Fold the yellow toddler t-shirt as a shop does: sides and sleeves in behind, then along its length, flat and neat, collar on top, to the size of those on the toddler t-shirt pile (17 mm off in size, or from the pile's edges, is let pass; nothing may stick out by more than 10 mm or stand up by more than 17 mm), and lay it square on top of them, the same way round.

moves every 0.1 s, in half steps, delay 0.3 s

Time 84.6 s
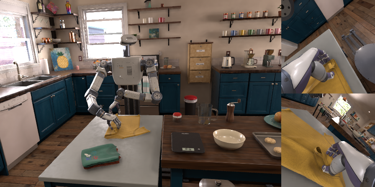C515 R447659592524597499597476495041t514519624i521575625m504575625r487575622l472578609e387612667 L439660664521598499598479495042t515481624i521425625m504425625r487424622l472423609e533623660

R504504503 L509502497
R508502501 L511502498
R512500500 L513500498
R516500501 L514500501
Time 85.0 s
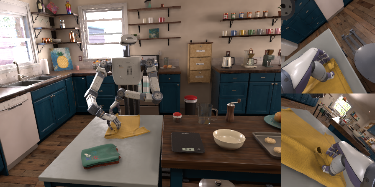C515 R446660593524597499597476495041t514519624i521575625m504575625r487575622l472578609e386612667 L441660664520598499598479495042t515481624i521425625m504425625r487424622l472423609e535623660

R520500500 L516500499
R524500500 L518500499
R527500499 L520502500
R529500499 L520502500
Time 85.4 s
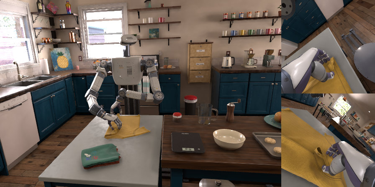C515 R449660593524597499597476495041t514519624i521575625m504575625r487575622l472578609e387612667 L443660664520598499598480495042t515481624i521425625m504425625r487424622l472423609e537622660

R531500497 L522500500
R533502498 L523500498
R533502498 L522500500
R533500498 L520500500
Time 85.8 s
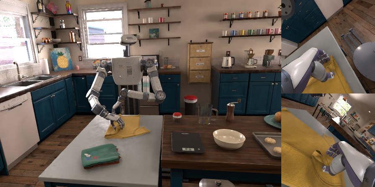C515 R454660593524597499597476495041t514519624i521575625m504575625r487575622l472578609e390613666 L447660664520598499598479495042t515481624i521425625m504425625r487424622l472423609e541622661

R531498497 L520500500
R529498499 L518502499
R525500498 L516502499
R523500498 L514500499
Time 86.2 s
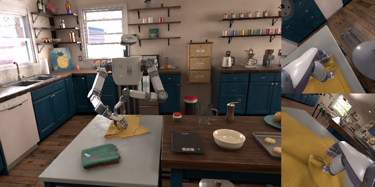C515 R461660592524597499597476495041t514519624i521575625m504575625r487575622l472578609e394613665 L452660664520598499598480495042t515481624i521425625m504424625r487424622l472423609e545621662

R519500497 L513500498
R514500499 L510500500
hold
R504500501
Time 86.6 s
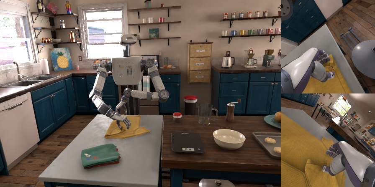C515 R466660592524597499597476495041t514519624i521575625m504575625r487575622l472578609e398612664 L455660663520598499598479495042t515481624i521425625m504424625r487424622l472423609e549620662

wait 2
R502500500 L500502500
R506500499 L500504500
R510500500 L500506500
R514500501 L498506500
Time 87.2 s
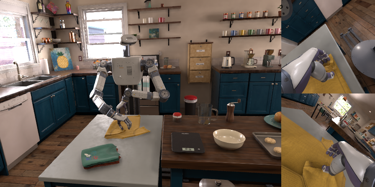C515 R467660592524597499597476495041t514519624i521575625m504575625r487575622l472578609e399612663 L456660663521598499598479495042t515481624i521425625m504424625r487424622l472423609e550620663

R514500501
R516500499 L496502501
R516500499 L492500501
R516500499e505496495 L490500500
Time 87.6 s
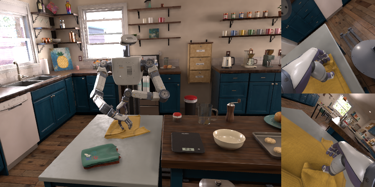C515 R469660592524597499597476495041t514519624i521575625m504575625r487575622l472578609e400612663 L456661663521598499598479495042t515481624i521425625m504424625r487424622l472423609e550620663

R514500499e503496494 L488500500
R513500498e505496495 L486502501
R512498500 L484500501
R512494500500500502500 L484500501
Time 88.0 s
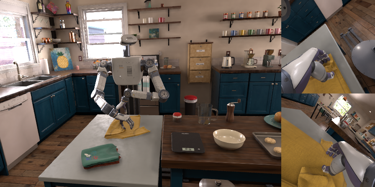C515 R472660591524597499597476495041t514519624i521575625m504575625r487575622l472578609e402612662 L454661663521598499598479495042t515481624i521425625m504425625r487424622l472423609e549621663

R510490500499500504500 L482500501
R511488498501500506500 L482500501
R511486498501500506500 L484500501
R510484500501500508500 L484500501
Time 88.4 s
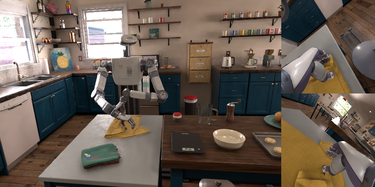C515 R475660591523597499597477495041t514519624i521575625m504575625r487575622l472578609e403611661 L451661664521598499598479495042t515481624i521425625m504425625r487424622l472423609e546622662

R510484502501500508500 L486500499
R508486499501500508500 L488500500
R508488499501500506500 L490500500
R506490499499500504500 L492500501
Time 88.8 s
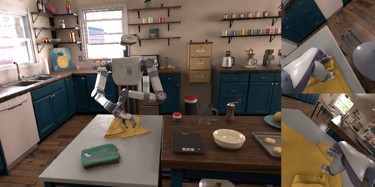C515 R477657591519598499598481495041t514519624i521575625m504575625r487575622l472578609e404609660 L448661664521598499598479495042t515481624i521425625m504425625r487424622l472423609e542622661

R504494501500500502500
hold
hold
hold
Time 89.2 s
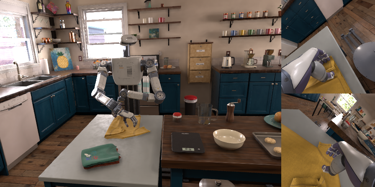C515 R478655591514599499599486495041t514519624i521575625m504575625r487575622l472578609e405608658 L446661664521598499598479495042t515481624i521425625m504425625r487424622l472423609e540623661

R496498501500500502500 L500502500
R491494503 L500504500
R485490503499500504500 L500504500
R481486505501500504500 L500504500
R479484504501500506500
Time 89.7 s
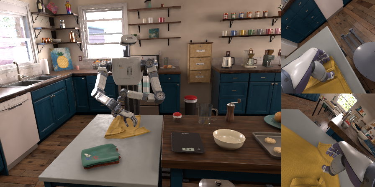C515 R478654591514599499599486495041t514519624i521575625m504575625r487575622l472578609e405607658 L446661664521598499598479495042t515481624i521425625m504425625r487424622l472423609e540623661

R477482506501500506500m500499500l500499500 L498502500
R477480506501500506500 L496500499
R472478507501500506500 L492500501
R472478507501500506500 L490500500
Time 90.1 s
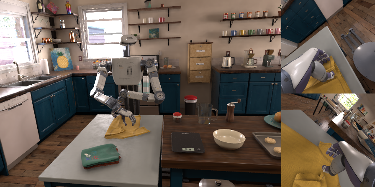C515 R474652592511599499599489495041t514519624i521575625m504575625r487575622l472578609e402607659 L446662664521598499598479495042t515481624i521425625m504425625r487424622l472423609e540623661

R472480507501500506500t501501500 L490500500
R472480507501500506500i500499500 L490500500
R475480506501500506500 L490500500
R477482506501500506500 L492500501
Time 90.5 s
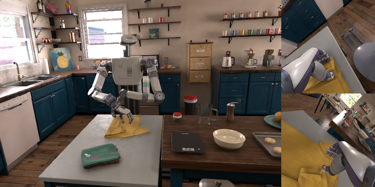C515 R470648593507600500600493495041t514519624i521575625m504574625r487575622l472577609e397606659 L445662664521598499598479495042t515481624i521425625m504425625r487424622l472423609e539623661

R481486505t500501500r500499500 L492500501
R485488503499500504500 L494502501
R487490502 L494500501
hold
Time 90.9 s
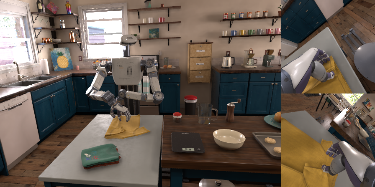C515 R464644595502600500600498495040t515519624i521574625m504574625r487575622l472577609e393605659 L442662664521598499598479495042t515481624i521425625m504425625r487424622l472423609e537623661

hold
hold
R491500503 L500492498m500501500
R481500505 L502482498500500502500t500499500i500501500r500501500
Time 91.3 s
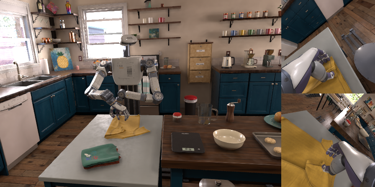C515 R461642595500600500600500495039t515520624i521574625m504574625r487575622l472577609e390604659 L441662664521598499598479495042t515481624i521425625m504425625r487424622l472423609e536623661

R466500508 L500472500
R460500509 L502468500499500504500i501500500m500499500r500503500l500503500
R453500510 L500466500501500504500i500501500m500501500r500501500l500501500
R449502511 L504470501501500504500
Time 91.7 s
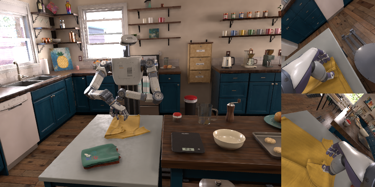C515 R459642596500600500600500495039t515520624i521574625m504574625r487575622l472577609e389604660 L442660664520598499598480495041t515481624i521425625m504425625r487425622l472423609e536623660

R447502513 L508476499m500501500r500499500
R447500513 L515482495499498504500
R449500511 L528484491i500499500
R453500512 L541486487501496504500
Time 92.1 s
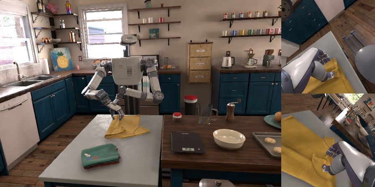C515 R450642598500600500600500495039t515520624i521574625m504574625r487575622l472577609e382605663 L442654664517599499598483495039t515481624i521426625m504426625r487426622l472424609e536622659

R459500511e469494515 L554486483501494504500
R468500510 L563488479499494506500
R475500512 L571488476499494506500
R481500515 L578490475499494504500
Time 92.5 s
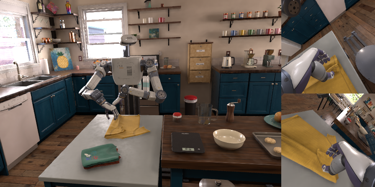C515 R441642600501600500600499495039t515520624i521574625m504574625r487575622l472577609e375606667 L447651663515599499599485496040t515481624i521426625m504426625r487426622l472424609e542620659

R486500520 L580490472501492504500
R487502524 L581492470501492504500
R486504530 L581492468501492504500
R488502532 L579494468499494504500
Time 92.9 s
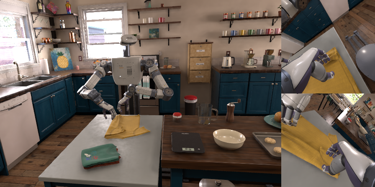C515 R435642603501600500600499495039t515520624i521574625m504574625r487575622l472577609e371605670 L462648657511599500599489501040t515481624i521426625m504426625r487426622l472424609e558616662

R489502537500500498500 L573494467499494504500
R491502539 L567496467499496504500
R490504543500500498500 L559496468499496504500
R492504545500500498500 L551498467
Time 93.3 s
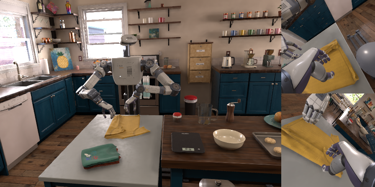C515 R433642609501600500600499495039t515520624i521574625m504574625r487575622l472577609e366606674 L478647651508600500600492506040t515481624i521426625m504426625r487426622l472424609e575608668

R493504548 L541500463502498502500
R493504548500500498500 L534502459502500502500
R493504550501500496500 L529504450500502502500
R495504550 L527504442500504502500
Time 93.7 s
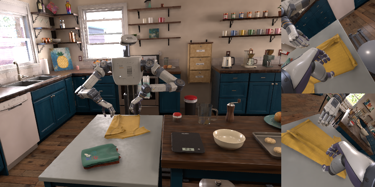C515 R431643618502600499600498495039t515520624i521574625m504574625r487575622l472577609e361608681 L489646644505600500599495509040t515481624i521426625m504426625r487426622l472424609e586600674

R495504550 L526504434500504502500
R497504550500500498500 L523506427500504502500
R497504550501500496500 L522508423500506502500
R497504550 L519506418500506502500
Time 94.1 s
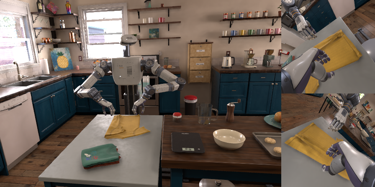C515 R430644628504600499600496495039t515520624i521574625m504574625r487575622l472577609e356609689 L494647634503600500600497507040t515481624i521426625m504426625r487426622l472424609e588596674

R497504550 L519506416500506502500
R498504546500500498500 L517508416500506502500
R498504544501500496500 L515508417500506500500
R498504542 L513508419500506500500
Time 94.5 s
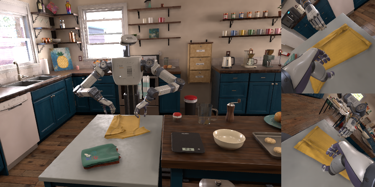C515 R430644638506600499600494495039t515520624i521574625m504574625r487575622l472577609e352609697 L498648618502600500600498503040t515481624i521426625m504426625r487426622l472424609e585597669

R497504538 L512506423498506502500
R497504536500500498500 L513508427498506502500
R500502533 L511506437
R501502531 L508506443500504500500e466492465
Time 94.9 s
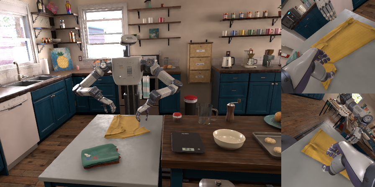C515 R429645645507600499600493495039t515520624i521574625m504574625r487575622l472577609e348608704 L501649604501600501600499500040t515481624i521426625m504426625r487426622l472424609e578598662

R498502524 L506504454
R499502518500500498500 L506504465500504500500
R498500510 L504502480
L502500490
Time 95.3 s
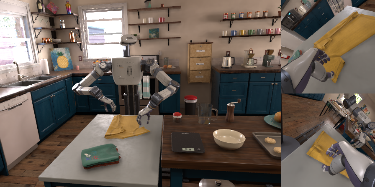C515 R429646653508600499600492495039t515520624i521574625m504574625r487575622l472577609e345607709 L503651590500600500600500496040t515481624i521426625m504426625r487426622l472424609e570598655

hold
hold
hold
R508500501 L485502503500498500500t500497499i500501500r500501500l500501500
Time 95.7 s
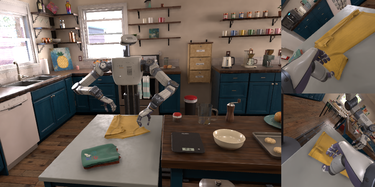C515 R429646655509600499599491495039t515520624i521574625m504574625r487575622l472577609e344606711 L504651586500600500600500494040t515481624i521426625m504426625r487426622l472424609e567597652

R518502501 L469502504500494500500t501491499i500504500m500502500r500502500l500502500
R526502503500500502500 L450502507500492500500t500495499i500502500m500501500
R530502501 L441502510500492500500t501488498i500506499m500503500r500503500l500502500
R538502503502500502500 L429504511500490500500t500499500i500502500m500501500r500502500
R544504504 L421504512500488500500t500492498i500506499m500503499r500502500l500502500
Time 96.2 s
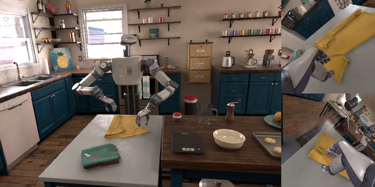C515 R431646655509600499599491495039t515520624i521574625m504574625r487575622l472577609e345607711 L501651586500600500600500496036t515477624i521427625m504427625r487426622l472425609e566598652

R548504505500500502500 L417504511500488500500t499502501i500499500m500501500
R550502505 L414504513500488500500t500495500i500503500m500502500r500502500l500503500
R554502506499500504500 L414506515498488500500t500504502i500499501m500499501
R554504504 L418506514498490502500t501495499i500504500m500502500r500503500l500503500e464508487
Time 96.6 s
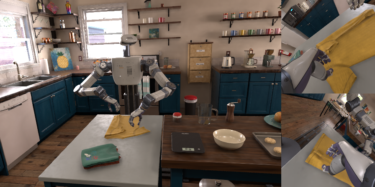C515 R439646655507600500600493495039t515520624i521574625m504574625r487575622l472577609e350611707 L486652589500600501600500504023t516469622i521433625m504430624r487429622l472427609e561601650

R558504504499500504500 L425506513500490502500t500502500i500499500m500500501r500502500
R558506504 L433506508500492500500t500494498i500503499m500502499r500502500l501502500
R560504505500500502500 L446508508500494500500t499503501i500500501m499500500
R560504505502500502500 L456510506t500495499i500504499m500502499r500501500
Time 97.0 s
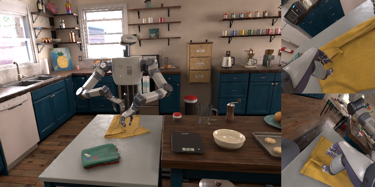C515 R449647656505600500600495495039t515520624i521574625m504574625r487575622l472577609e357616701 L469653592500600500599500512021t516468623i521434625m504431625r487432622l472430609e553603648

R560504507 L471512505500498500500t501488496i500507498m500503499
R558504506500500502500 L479516504t500505501i500499500m500503500
R554506506500500502500 L484520501t500503501i500500501m500500501
R554504506500500502500 L486526501t499511503i500495501m500500501
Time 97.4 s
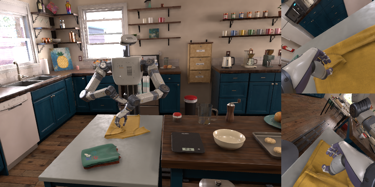C515 R460648657503600500600497495039t515520624i521574625m504574625r487575622l472577609e366621696 L460654593500600500599500515019t515467623i521435625m504431625r488433621l473432609e546604646

R548504505500500502500 L488526500i500498501
R546504504500500502500 L488526500m500501500
R540506505500500502500 L490520498
R536506504 L494518501t500503500i500498500m500498500r500498500l500498500
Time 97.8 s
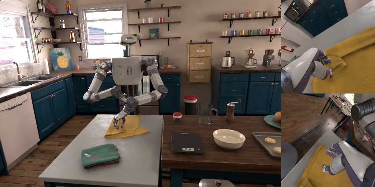C515 R471649658502600500600498495039t515520624i521574625m504574625r487575622l472577609e376625691 L456658593500600500599500516018t515467623i521436625m504433625r488434621l473432609e543606646

R528506505 Lm500498500
R524504504 L502504502t500504500i500496499m500496500r500496500l500496500
R519506506 L504502501t500504501i500496500
R514506503 L506502501t501506500i500494500m500495500r500496500l500496500
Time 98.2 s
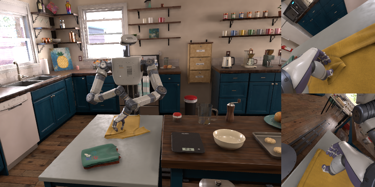C515 R479650659500600500600500495039t515520624i521574625m504574625r487575622l472577609e384627688 L454663593500600500599500516023t515472624i521434626m504434625r488433621l473431609e540608647

R511506504 L506502501t501506501i500495501m500495501
R511506504 L506502501t501507500i500493500m500493501r500496500l500496500
R511508504 L506502501t500506500
R509508504 L506502501t500507500i500493500m500493500r500496500l500496500
